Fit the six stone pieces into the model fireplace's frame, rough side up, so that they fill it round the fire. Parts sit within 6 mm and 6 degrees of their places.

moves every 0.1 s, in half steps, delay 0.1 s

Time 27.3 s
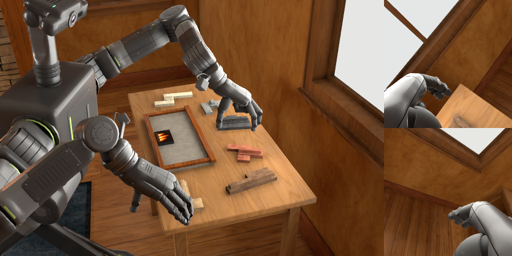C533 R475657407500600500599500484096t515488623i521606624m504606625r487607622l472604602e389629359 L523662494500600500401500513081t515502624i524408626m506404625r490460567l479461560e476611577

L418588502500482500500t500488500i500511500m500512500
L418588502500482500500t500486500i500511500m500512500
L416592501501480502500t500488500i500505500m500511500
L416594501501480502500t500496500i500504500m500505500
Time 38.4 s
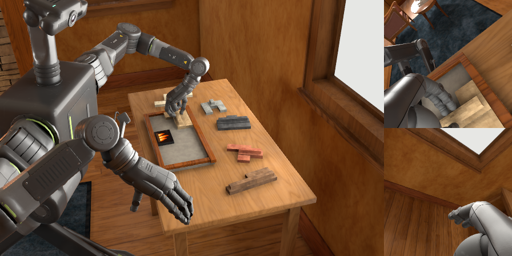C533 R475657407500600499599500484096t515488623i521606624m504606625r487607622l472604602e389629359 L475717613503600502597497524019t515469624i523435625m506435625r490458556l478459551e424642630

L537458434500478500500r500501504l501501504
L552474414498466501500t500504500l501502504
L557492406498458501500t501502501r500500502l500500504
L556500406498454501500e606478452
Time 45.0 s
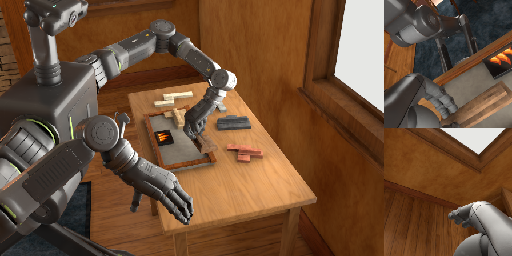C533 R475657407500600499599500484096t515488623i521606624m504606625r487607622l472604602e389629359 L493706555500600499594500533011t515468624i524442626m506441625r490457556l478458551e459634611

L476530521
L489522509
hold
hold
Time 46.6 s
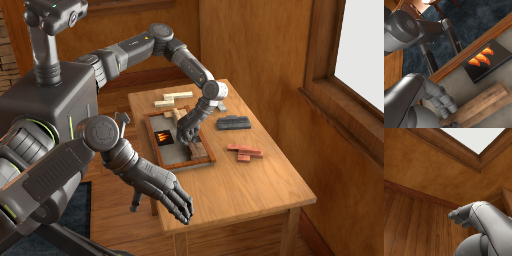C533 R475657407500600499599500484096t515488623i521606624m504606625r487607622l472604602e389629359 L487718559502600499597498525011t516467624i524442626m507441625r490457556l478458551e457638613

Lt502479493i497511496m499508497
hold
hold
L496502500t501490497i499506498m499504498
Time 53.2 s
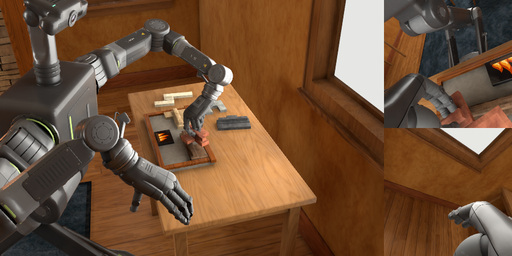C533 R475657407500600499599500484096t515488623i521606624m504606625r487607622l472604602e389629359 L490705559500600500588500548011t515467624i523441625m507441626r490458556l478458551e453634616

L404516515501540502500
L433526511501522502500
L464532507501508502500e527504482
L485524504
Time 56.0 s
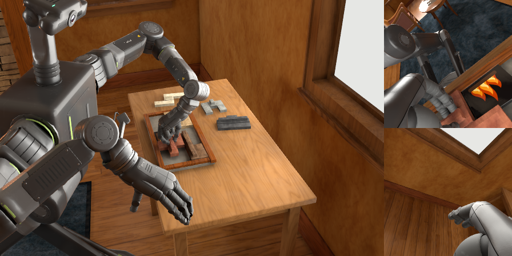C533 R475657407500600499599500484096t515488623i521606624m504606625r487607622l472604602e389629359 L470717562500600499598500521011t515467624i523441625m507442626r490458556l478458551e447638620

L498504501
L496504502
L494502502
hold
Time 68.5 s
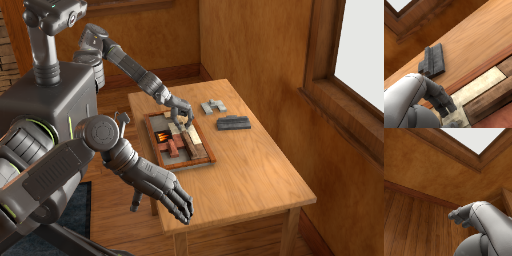C533 R475657407500600499599500484096t515488623i521606624m504606625r487607622l472604602e390629359 L481720589504600495403502477011t514467624i523441625m505441625r490457556l478458551e392642632

Lt500499500i500499500m500501500
Lt500501500m500499500
L496502502t500501500i500498500m500498500
L496500502t500501500i500498500m500497500
L496492502t500501499i500497500m500497500
L500472504t500508499i500491500m500491500r500502504l500501503
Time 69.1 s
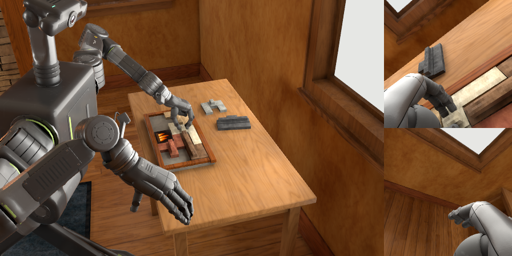C533 R475657407500600499599500484096t515488623i521606624m504606625r487607622l472604602e390629359 L481719589504600495403502477016t514470624i523439625m505439625r490457556l478458551e392642632

L509454507500496500500t501514499i501487500m501487500r500501503
L537454515500476500500t501511500r500502507l501502506
L562462523501454502500t501505501r500501504
L575478527501442502500r500500504l500500503
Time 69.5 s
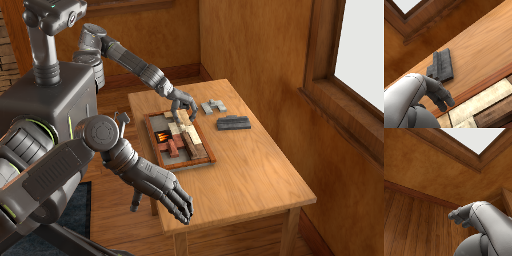C533 R475656407500600499599500484096t515488623i521606624m504606625r487607622l472604602e390629359 L485711591504600495405502469039t515481623i523427625m506427625r490458560l478460554e393642632

L572492526501440502500r500500502l500500502
L565500524503440503500r500500502l500500502
L562500523503438503500
L561502522501438502500r500501502e648486460
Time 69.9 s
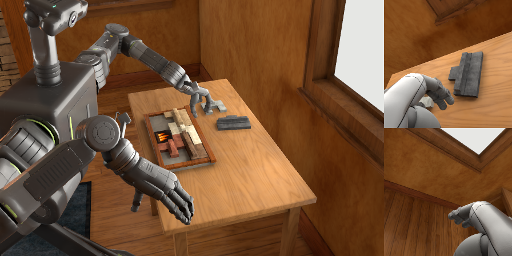C533 R476657407500600499599500484096t515488623i521606624m504606625r487607622l472604602e390629359 L501708597503600498427501432042t515482624i524425625m506425625r490459564l478460558e416642632

L562502523501438502500
L566498526502438504500
L565504524502440504500
L572508526501440502500
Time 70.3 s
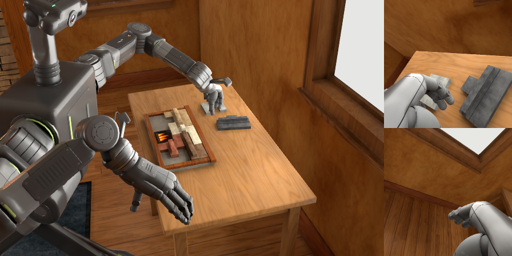C533 R475657407500600499599500484096t515488623i521606624m504606625r487607622l472604602e389629359 L515708602502600499465500406042t515482624i524425625m506425625r490460566l478460559e438640625

L573516528499446503500
L553532521501466502500l500501501
L528540514500486500500
L508528508
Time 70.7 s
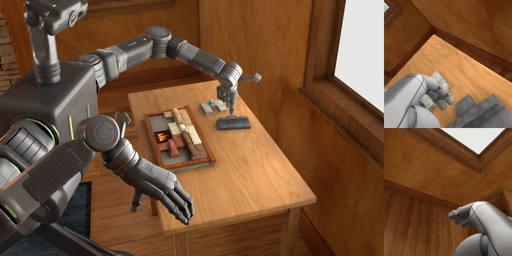C533 R476657407500600499599500484096t515488623i521606624m504606625r487607622l472604602e389629359 L531712606499600499502499400042t515482624i524425625m506425625r490460566l478461559e456641614

hold
L496500500502500499500
hold
hold
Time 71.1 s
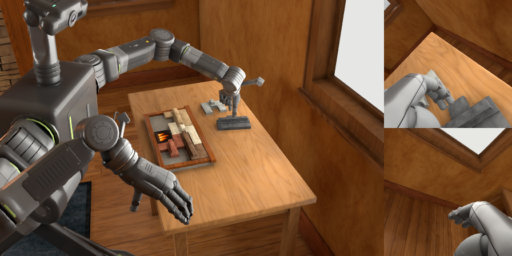C533 R475657407500600499599500484096t515488623i521606624m504606625r487607622l472604602e389629359 L532715607500600500504500400042t515482624i524425625m506425625r490460566l478461560e458642612

L497516503t500497500i500502500m500502500
L495530504t500491500i500507500m500508500
L495534504t500488500i500511500m500511500
L496528502t500489500i500511500m500511500
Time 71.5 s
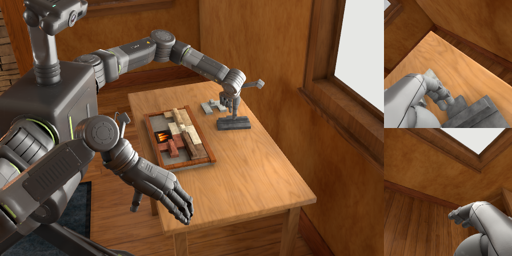C533 R475657407500600499599500484096t515488623i521606624m504606625r487607622l472604602e389629359 L532719608500600500504500400036t515479624i524428625m506428625r490460566l478461560e459644611

L496518500t500489500i500511500m500511500
L496510500t500498499i500501500m500501500l501500499
Lt501491497i499503499m500504498r500500498l501499498
Lt502483494i499507497m500507496r500500497l501500497
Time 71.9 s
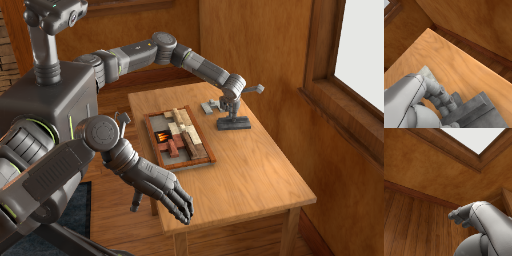C533 R475657407500600499599500484096t515488623i521606624m504606625r487607622l472604602e389629359 L532723608500600500504500400014t515468625i524439625m506439626r490460566l478461560e459645611

Lt502480493i498510497m499510496r500500497l501500497
Lr500500497l501500497
Lt502481493i498510497m499510496r500500497
Lr500500497l500500498
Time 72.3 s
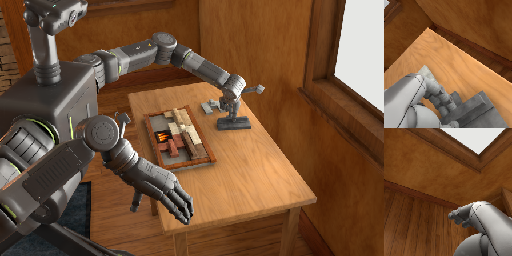C533 R475657407500600499599500484096t515488623i521606624m504606625r487607622l472604602e389629359 L533723608500600500503500400011t515466623i523440625m506440625r490460563l479461556e459645611

Lr500500497l500500498
Ll500500498
Lr500499497l500499498
hold
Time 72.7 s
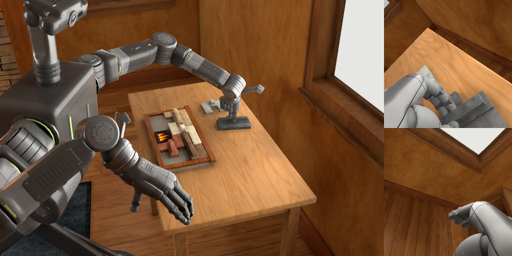C533 R475657407500600499599500484096t515488623i521606624m504606625r487607622l472604602e389629359 L533723608500600500503500400011t515466624i523440625m506440625r491460559l479461553e459645611

hold
Lr499499499l500499499
hold
L494498501
Lr500499499l500499499
hold
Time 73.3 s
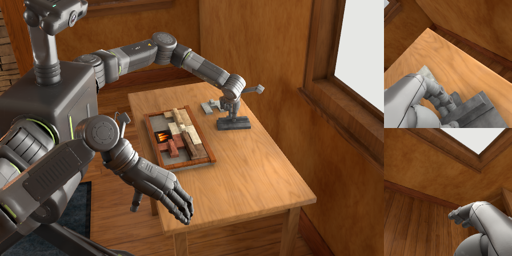C533 R475657407500600499599500484096t515488623i521606624m504606625r487607622l472604602e389629359 L532723608500600500503500400011t515466624i523440625m506440625r490459557l478459552e459645611

hold
L496484500
L496468500
L491442499
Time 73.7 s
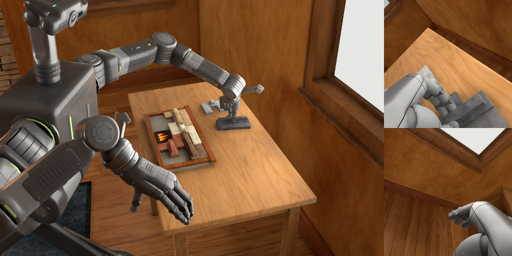C533 R475657407500600499599500484096t515488623i521606624m504606625r487607622l472604602e389629359 L532721608500600500503500400011t515466624i523440625m506440625r490458556l478458551e459644611

L480424500500502500500
L448428501500520500500
L413450500500538500500
L399476502500550500500
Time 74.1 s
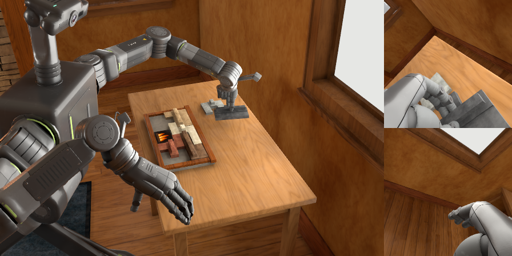C533 R476657407500600499599500484096t515488623i521606624m504606625r487607622l472604602e389629359 L528709607500600500497500400011t515466624i523440625m506440625r490458556l478458551e452640617

L399492502500556500500
L404500500500556500500t500480492r500499500
L408500498500556500500
L412500498499556503500
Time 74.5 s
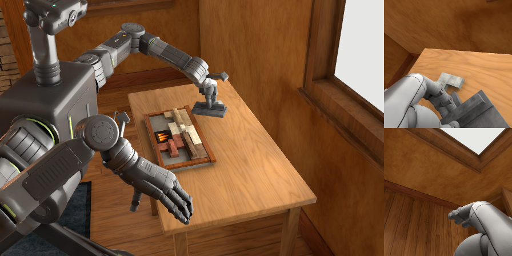C533 R475656407500600499599500484096t515488623i521606624m504606625r487607622l472604602e389629359 L507706608501600500459500409011t515466624i523440625m506440625r490458556l478458551e426641629

L410500499499556503500e410512513
L411500501500556500500e404518504
L409500502500556500500
L405498502498556501500
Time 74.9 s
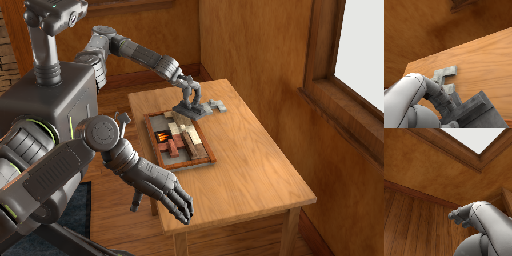C533 R475657407500600499599500484096t515488623i521606624m504606625r487607622l472604602e390629359 L488706607500600500425500433011t514466624i523440625m506440625r490457556l478458551e397645632

L400502500499556503500
L402508501500550500500e412478468
L411516501500538500500e438472472
L437526501498522501500e478486490
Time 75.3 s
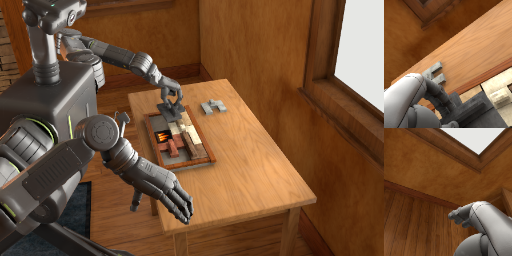C533 R475657407500600499599500484096t515488623i521606624m504606625r487607622l472604602e390629359 L468706607500600500405500468011t514466624i523440625m506440625r490457556l478458551e366642623

L463532501
L486524502
Lt501481493
hold
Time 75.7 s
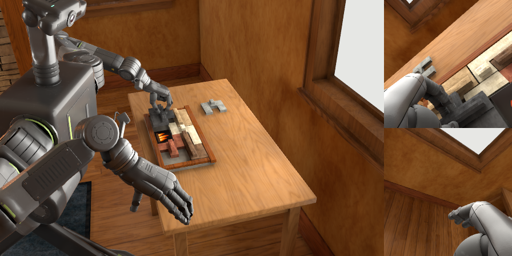C533 R475657407500600499599500484096t515488623i521606624m504606625r487607622l472604602e390628359 L460712607500600500403500477011t514466624i523440625m506440625r490457556l478458551e358640618

L496500500
hold
hold
L496508500
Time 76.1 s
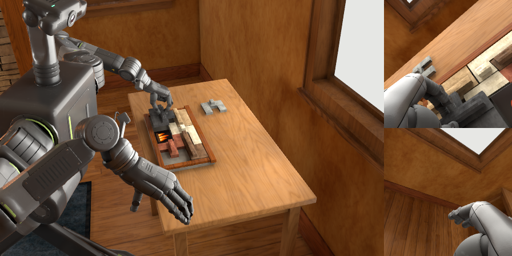C533 R475657407500600499599500484096t515488623i521606624m504606625r487607622l472604602e390629359 L460712607500600500403500477011t514466624i523440625m506440625r490457556l478458551e358640618

L496516500499500503500
L496516500
L496512500
L494510502
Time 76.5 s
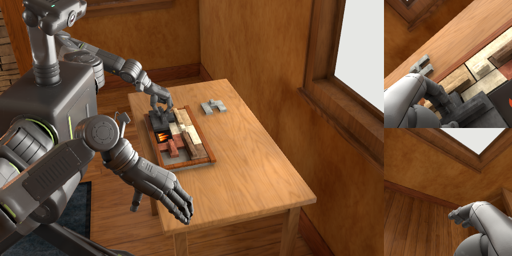C533 R475657407500600499599500484096t515488623i521606624m504606625r487607622l472604602e390629359 L460715607499600500403498477011t514466624i523440625m506440625r490457556l478458551e359640619

L494508502
L496510502
L498510501
L496506502
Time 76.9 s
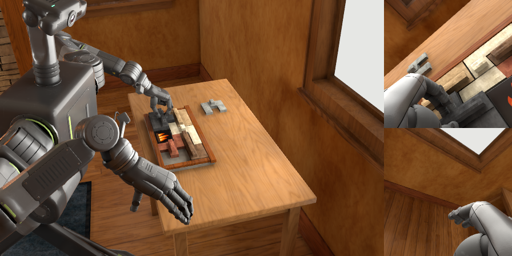C533 R475657407500600499599500484096t515488623i521606624m504606625r487607622l472604602e390629359 L460717607499600500403499477011t514466624i523440625m506440625r490457556l478458551e359641619

L496502500
hold
hold
L496502502
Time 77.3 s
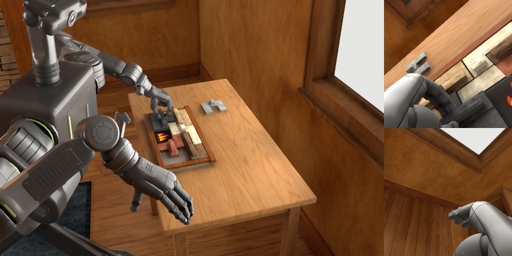C533 R475657407500600499599500484096t515488623i521606624m504606625r487607622l472604602e390629359 L460718607499600500403499477011t514466624i523440625m506440625r490457556l478458551e360642620

L496506502
L493506503
L489504505
L488506503
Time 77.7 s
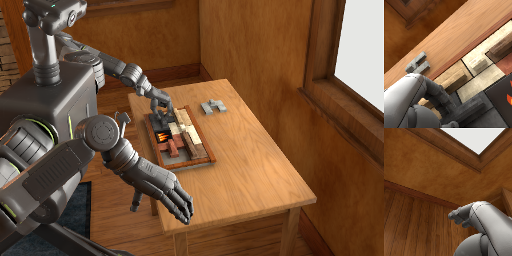C533 R475657407500600499599500484096t515488623i521606624m504606625r487607622l472604602e390629359 L459719607499600500403499477011t514466624i523440625m506440625r490457556l478458551e360642620

L492506501
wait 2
L494502502
hold
L494504502t501486495i500508497m500508496
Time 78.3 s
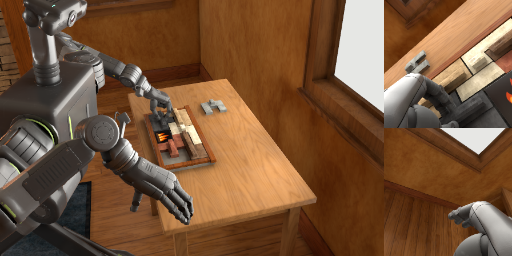C533 R475657407500600499599500484096t515488623i521606624m504606625r487607622l472604602e390629359 L459719607499600499403499477011t514466624i523440625m506440625r490457556l478458551e359642619

Lt500495499i500503499m500503499
L494504501t500501500i500499500m500499500
Li499499500m500499500
L494502501t500502500i499498500m500498500
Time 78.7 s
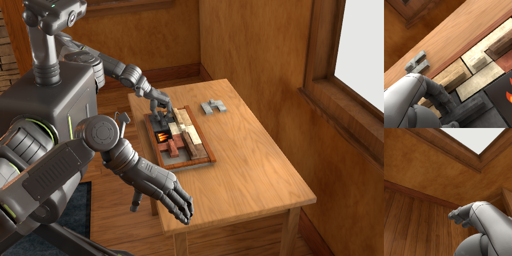C533 R475657407500600499599500484096t515488623i521606624m504606625r487607622l472604602e390629359 L459720607499600500403499477014t515467624i523438625m506438625r490457556l478458551e359642619

L494500502t500502500i500498500m500498500
L496494502t500506500i500495500m500495500r500501501l500501501e535510522
L500474504t500511500i500489500m500489500r500503503e533502521
L508454509t500512500i500490500m500489500r500502506l501502505e538494523
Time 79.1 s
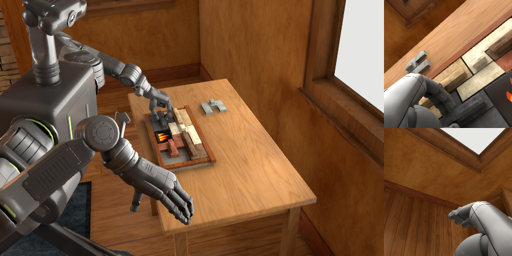C533 R475657407500600499599500484096t515488623i521606624m504606625r487607622l472604602e390628359 L459718607498600500403498477022t515471624i523434625m506434625r490458557l478459551e359641619

L535452531i501493500m500493500r500500505l501501504
L565462550r500500503
L587478565r500500502l500501504e618508558
L594494571499498498500r500500502l500501504e625514553
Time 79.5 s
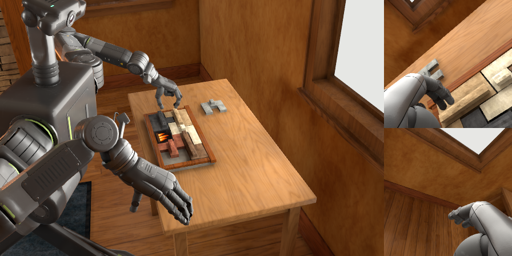C533 R475657407500600499599500484096t515488623i521606624m504606625r487607622l472604602e390628359 L472708617498600499403498477041t515481624i524425625m506425625r490460562l479460556e369638625

L596500572r500500502l500501503e626512546
L593500569501498497500r500500502e629512536
L594500571r500500502e632510528
L591500570e631510520
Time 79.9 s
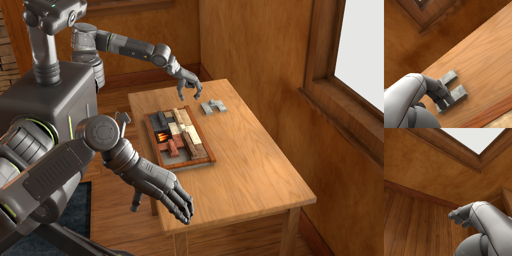C533 R475657407500600499599500484096t515488623i521606624m504606625r487607622l472604602e390629359 L491708630499600499403499476041t515481624i524425625m506425625r490460565l478461559e384640630

L590508568503498497500
L583518562
L556534544
L525540524
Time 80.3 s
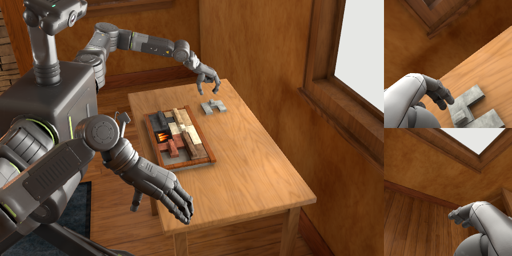C533 R475657407500600499599500484096t515488623i521606624m504606625r487607622l472604602e390629359 L510711643500600499403500475042t515481624i524425625m506425625r490459566l478461559e404641632

L505528511
L497510503
hold
hold
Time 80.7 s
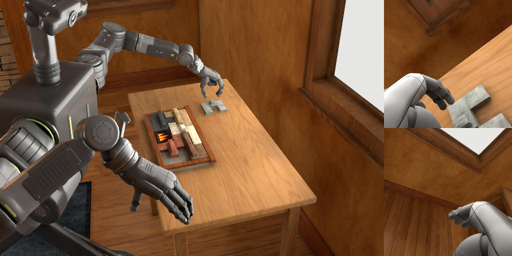C533 R475657407500600499599500484096t515488623i521606624m504606625r487607622l472604602e389629359 L512715646501600500403501475042t515481624i524425625m506425625r490459566l478461559e409641632

hold
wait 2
L495500498
hold
hold
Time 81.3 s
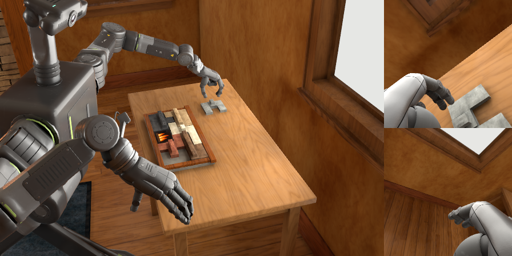C533 R475657407500600499599500484096t515488623i521606624m504606625r487607622l472604602e390629359 L512716646501600500403501475042t515481624i524425625m506425625r490459566l478461559e409641632

hold
L498516496t500495501i500506500m500505500
L498530496499500503500t500490501i500511500m500511500
L499532498t500489500i500512500m500512500
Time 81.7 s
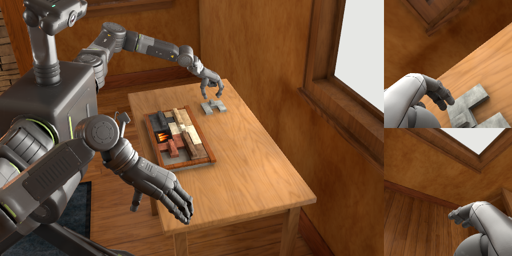C533 R475657407500600499599500484096t515488623i521606624m504606625r487607622l472604602e390629359 L512719645500600500403500475032t515477625i524430626m506430625r490459566l478461559e411642632

L497526499t500488500i500513500m500512500
L495520498t501497499i500502499m500501499
L496510500t501489497i499505498m500505498r500500499l501499499
Lt502480492i498509496m500508495r500500497l501499498
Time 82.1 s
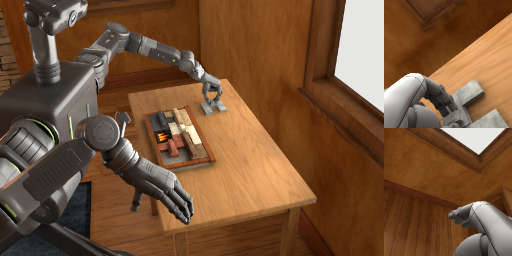C533 R475657407500600499599500484096t515488623i521606624m504606625r487607622l472604602e390629359 L512723645499600500403499475015t515469624i524439625m506438625r490459566l478461559e413642632

Lt503473489i498514496m500513495l501500497
L497500499r500500497l500500497
Li498513495m499512495r500500497
Ll500500498
